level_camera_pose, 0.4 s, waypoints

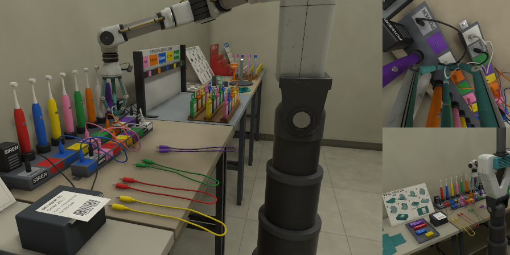R -308 311 1148, 0 100 0, 22 0 -98, 0, tips 0 -9 199, 7 5 198, -2 1 199. Base. Camera 391, 0 31 95, 100 1 0
R423578537500600500522500402000t500500500i500500500m500500500 B500500500

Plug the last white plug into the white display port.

R424583537500600500522500403000t500508497i490494497m508495497
